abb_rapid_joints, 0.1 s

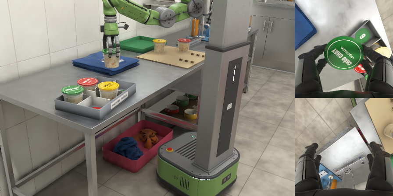R joints 55 -26 92 52 105 165 -17, 296 -509 210, 0 0 -100, 40 91 0, 126, tips 18 -74 147, 18 74 147, -18 74 147, -18 -74 147. L joints 72 -28 91 52 115 154 19, 200 556 185, 1 -1 -100, -91 41 -1, 76, tips 19 48 147, 18 -44 146, -18 -43 146, -18 44 146. Torso joints 748. Base. Camera -996 1499 610, 64 -65 -40, -70 -71 2
T_ROB_R: MoveAbsJ [55.4,-26.5,92.3,52.4,104.8,164.9,-16.7], vmax, fine, tool0;
T_ROB_R: g_MoveTo 126.1;
T_ROB_R: Set_thumb [18.4,-73.8,146.7];
T_ROB_R: Set_index [18.4,73.7,146.7];
T_ROB_R: Set_middle [-18.4,73.7,146.7];
T_ROB_R: Set_ring [-18.4,-73.7,146.7];
T_ROB_L: MoveAbsJ [72.0,-28.0,90.8,52.1,115.3,154.2,18.7], vmax, fine, tool0;
T_ROB_L: g_MoveTo 75.5;
T_ROB_L: Set_thumb [19.1,47.7,146.6];
T_ROB_L: Set_index [18.4,-43.8,146.4];
T_ROB_L: Set_middle [-18.4,-43.0,146.4];
T_ROB_L: Set_ring [-18.4,43.9,146.3];
Set_torso [748.4];
Set_base [0.0,0.0,0.0];

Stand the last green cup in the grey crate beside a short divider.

T_ROB_R: MoveAbsJ [55.4,-26.6,93.1,51.9,104.7,165.0,-16.8], vmax, fine, tool0;
T_ROB_R: Set_index [18.4,73.6,146.7];
T_ROB_R: Set_middle [-18.4,73.6,146.7];
T_ROB_L: MoveAbsJ [81.0,-26.2,90.3,50.8,115.2,153.6,10.0], vmax, fine, tool0;
T_ROB_L: g_MoveTo 60.6;
T_ROB_L: Set_thumb [18.8,32.7,145.5];
T_ROB_L: Set_index [18.4,-16.5,142.0];
T_ROB_L: Set_middle [-18.4,-15.6,141.5];
T_ROB_L: Set_ring [-18.4,15.2,141.4];
Set_torso [746.1];
Set_base [0.1,-0.1,0.0];
